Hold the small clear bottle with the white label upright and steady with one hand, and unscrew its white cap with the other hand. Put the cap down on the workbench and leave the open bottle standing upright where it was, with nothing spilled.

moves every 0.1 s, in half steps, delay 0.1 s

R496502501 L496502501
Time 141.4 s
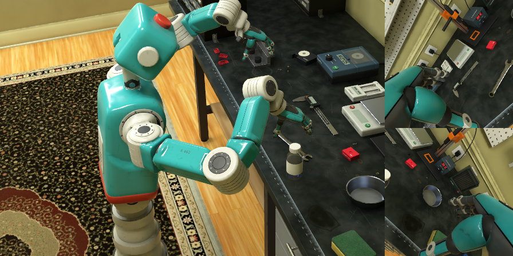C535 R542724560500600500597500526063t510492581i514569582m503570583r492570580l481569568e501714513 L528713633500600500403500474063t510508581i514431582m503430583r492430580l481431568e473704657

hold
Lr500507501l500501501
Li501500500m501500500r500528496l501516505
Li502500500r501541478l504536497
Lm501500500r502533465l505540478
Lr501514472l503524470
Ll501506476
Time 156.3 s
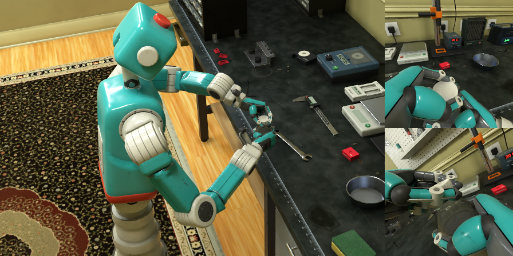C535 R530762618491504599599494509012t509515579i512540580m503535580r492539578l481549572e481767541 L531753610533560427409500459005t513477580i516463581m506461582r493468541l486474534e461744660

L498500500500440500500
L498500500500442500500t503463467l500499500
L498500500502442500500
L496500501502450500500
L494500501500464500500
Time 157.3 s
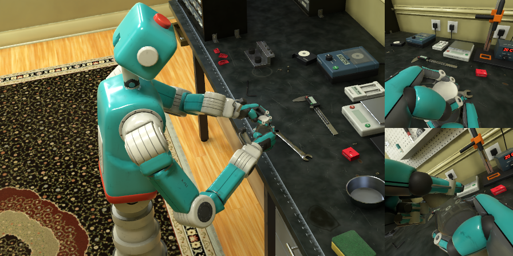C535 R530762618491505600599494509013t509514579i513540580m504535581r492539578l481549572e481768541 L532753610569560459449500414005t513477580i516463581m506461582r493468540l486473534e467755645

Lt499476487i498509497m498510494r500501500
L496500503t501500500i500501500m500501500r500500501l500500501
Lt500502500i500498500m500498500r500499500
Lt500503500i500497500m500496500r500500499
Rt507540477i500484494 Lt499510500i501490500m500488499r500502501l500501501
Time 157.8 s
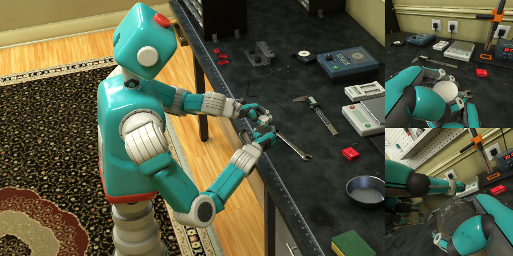C535 R530762618492505600599494509013t509514579i513539580m505535581r492539578l482549572e481767541 L532753610569560459450500414011t514480581i517459582m506458583r493468541l486473534e467755645

Lt497521501i500479501m500478499r500502500l500501503
Lt497521500i498481500m498480498r500503501
L498502498t498510500i498490500m498492499r500502501
Lt499501500m498500500l500500501
Lm499503501l500500501
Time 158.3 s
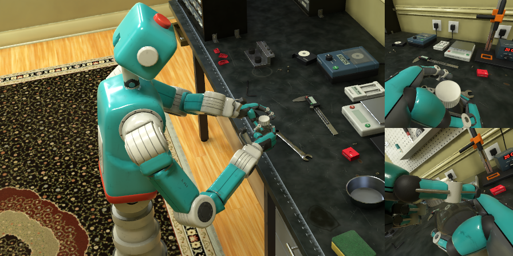C535 R530762618492504600599494509013t511514579i514540580m505535581r492538578l482549572e481767541 L532753611569560460450500413053t511500582i516439582m505437582r493472542l486474537e467755645

Li500501500
Lr500501500l500500501
L498502500500504500500
L498502500500512500500e500488516
L498502500502528502500r500500501
Rm498492496l501497500 L498500498503544504500r500500501
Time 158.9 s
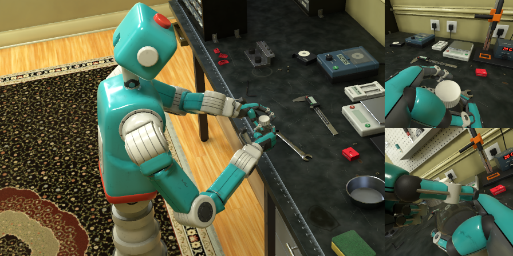C535 R530762618492504600599494509013t511514579i514540580m505535581r492538578l482549572e481768541 L532753611568560457447500415049t510499582i516440582m504440582r493473542l486474538e467754647

L496498501507560507500l500500501
L496498501514572510500r500501500
L496498501518578512500r500501500
L496498503522578511500l501500500
L498496502523576507500
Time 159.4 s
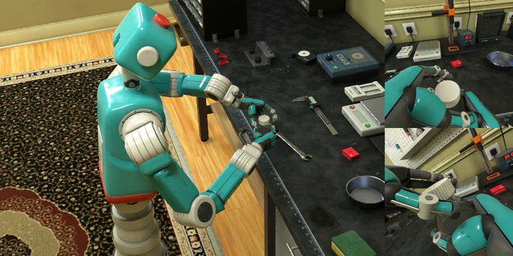C535 R530762618492504600599494509013t511515579i514540580m504534581r492538578l482549572e481768541 L531753610532569435410500455049t510499582i516440582m504440582r493473543l485474539e463745658

L498494500527576504500
L498496498530578500500
L498496498532578496500
L498496498529578492500
L497496496529576488500
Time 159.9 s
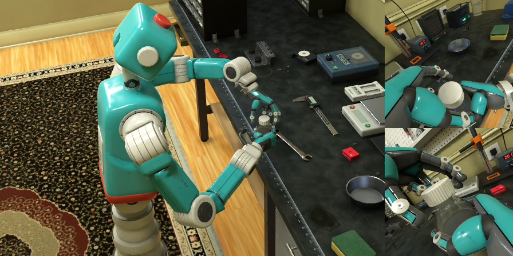C535 R530762618492504600599494509013t511515579i514540580m504534581r492538578l482549572e481768541 L530752612489585448402500522049t510499582i516440582m504440582r493473543l486474539e470735658

L499498496528576484500
L499498496526576480500
L497498496523576477500
L495498497519578475500
L495498497515578474500
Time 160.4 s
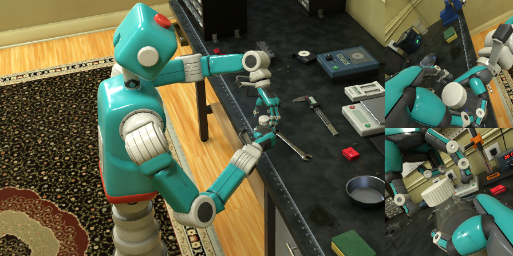C535 R530762618492504600599494509013t511515579i514540580m504534581r492538578l482549572e481768541 L530751612479596483438500579049t510499582i516440582m504440582r493473543l486474539e479731651

L495498497509578475500
L495500497505578475500
L495500497501578478500
L494502499500574484500
L494502499499568490500
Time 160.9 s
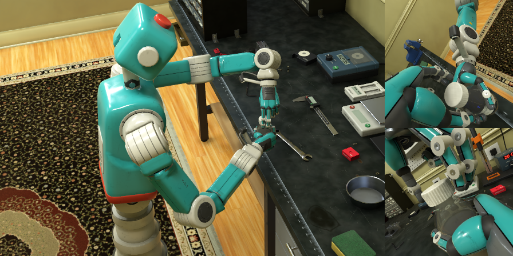C535 R530762618492504600599494509013t511515579i514540580m504534581r492538578l482549572e481768541 L530751612496600500504500600049t510499582i516440582m504440582r493473543l486474539e486727642

L496502499499556496500
L496502499500538498500
L494502499500520500500
L492502499500508500500
hold
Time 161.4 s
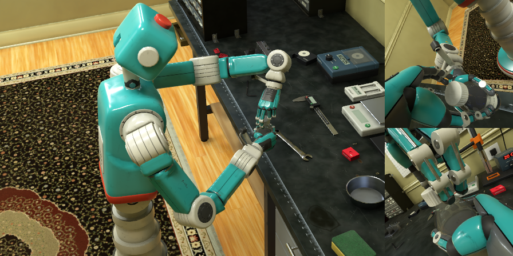C535 R530762618492504600599494509013t511515579i514540580m504534581r492538578l482549572e481768541 L531751612500600500545501589049t510499582i516440582m504440582r493473543l486474539e490722632

hold
hold
hold
hold
hold
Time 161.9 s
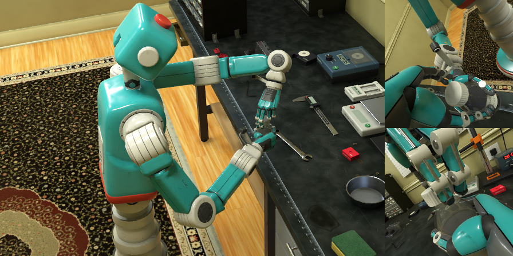C535 R530762618492504600599494509013t511515579i514540580m504534581r492538578l482549572e481768541 L531751612500600500546500589049t510499582i516440582m504440582r493473543l486474539e490722632

L490500497t500488500i500513500m500512500
hold
L490500497t500489500i500512500m500512500
L492500499t500490500m500505500
Lt500502500i500505500m500505500
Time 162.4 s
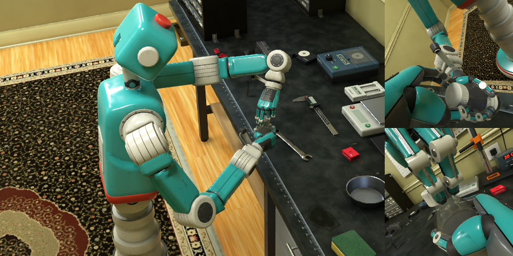C535 R530762618492504600599494509013t511514579i514540580m504534581r492538578l482549572e481768541 L530751612500600500546500589028t510489582i516452583m504451583r493473543l486474539e490723633

Lt500496499i499502499m500503499
Lt501487496i499506498m500506497r500500499l500500499
Lt502477493i498509497m500508496r500500498l500500498
Lm500509497
Lt502478494i499511498m500511497r500500498
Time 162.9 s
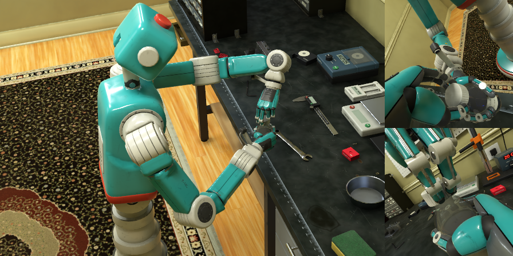C535 R530762618492504600599494509013t511515579i514540580m504534581r492538578l482548572e481768541 L530751612500600500546500589025t510488582i516454582m504453582r493473542l486474538e490723633

Li499511497r500500498l500500498
L494500499500498500500m499511496
L494500499500490500500r500500498
L494500499500480498500
Ri499483492l500498500 L492502499502460498500l500499499e484514543
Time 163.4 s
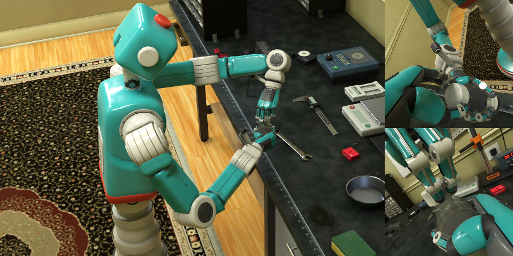C535 R530762618492504600599494509013t511515579i514540580m504534581r492538578l482548572e481768541 L530751612500600500543501590024t510488582i516454583m503454583r494474539l486474536e490723633

L494502499502440500500e477516552
L494502499500424500500
Ri499485494 L496500499498414500500
L496500501500410500500
L496500501500410500500
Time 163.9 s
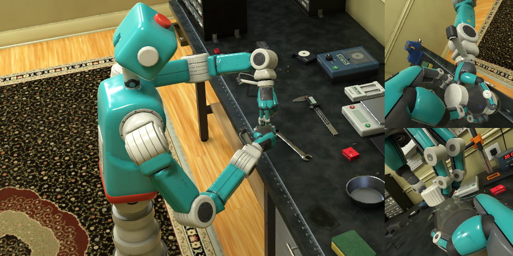C535 R530762618492504600599494509012t511515579i514539579m504534581r492538578l482549572e481768541 L530751612500600500490500599024t508488582i516455582m503454583r494474538l486473535e482729647

L496500499500408500500
L496500499500408500500
L496502499500408500500t506479494r500499499l500500499
L498502498500408500500
L498500498500408500500
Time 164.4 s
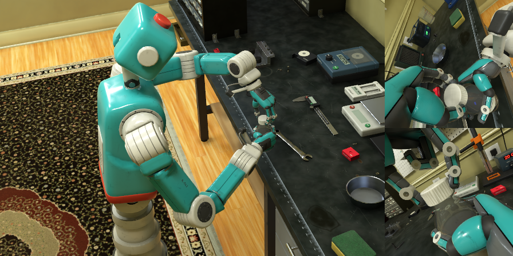C535 R530762618492504600599494509012t511514579i514539580m504534581r492538578l482549572e481768541 L529750612500600500420500561024t507487582i516454583m503452583r494473538l486473535e476730655

L498500498500408500500e518490483
L496500499500408500500
L496500499502408502500t506480494i498513496m501513495r500499499
L496502499502406502500
L496502499500406502500e536486451
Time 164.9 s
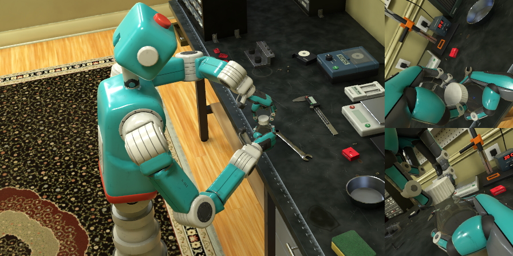C535 R530762618492504600599494508012t511514579i514539580m504534581r492538578l482549572e481768541 L530750612500600499401500484024t510486582i517453583m504452583r494472537l485473534e480729650

L496500499500408502500e536468451
L496500499502408502500e534452451
L496500499502408502500e531448445
L496500499502408502500
L496500499502408502500
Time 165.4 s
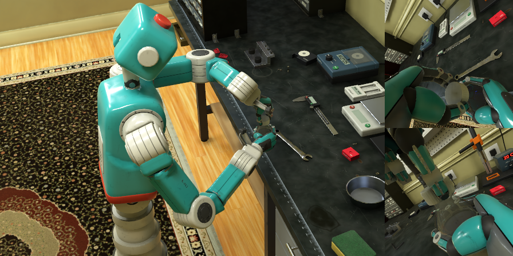C535 R530762618492504600599494508012t511515579i514539580m504534581r492538578l482549572e481768541 L530750612500600499445500417024t512486582i517453583m505453582r494472537l485473534e488722639

L496500499502406502500
L494498499500406500500t501480494m499512496
L494498499500412500500
L496498501500432500500
L496498501500456500500
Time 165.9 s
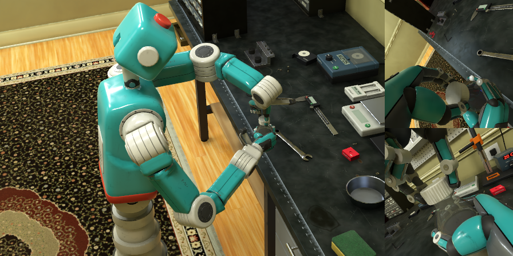C535 R530762618492504600599494508012t511515579i514539580m504534581r492538578l482549572e481767541 L530750611500600500523500403024t513487582i517453583m504453582r494472537l485473534e492712624

L494496501500480500500
L494494501
L494492501t499480493m500511496
L494492501
hold
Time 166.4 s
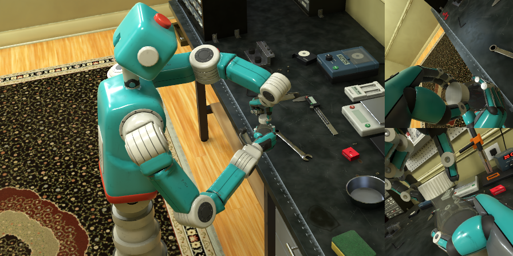C535 R530762618492504600599494509012t511515579i514539580m504534581r492538578l482549572e481767541 L530749611500600500542500409024t512487582i517454583m504454582r494472537l485473534e492710619

hold
Lt501478494i498511497m499510497
hold
hold
hold
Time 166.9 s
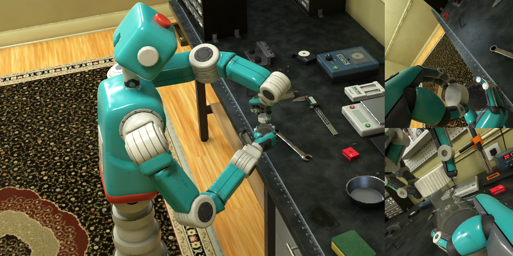C535 R530762618492504600599494509012t511515579i514539580m504534581r492538578l482549572e481767541 L530748611500600500542500409024t510488582i516454583m503454583r494472537l485473534e492709619

hold
L496500503
hold
Rm499491495
hold
hold
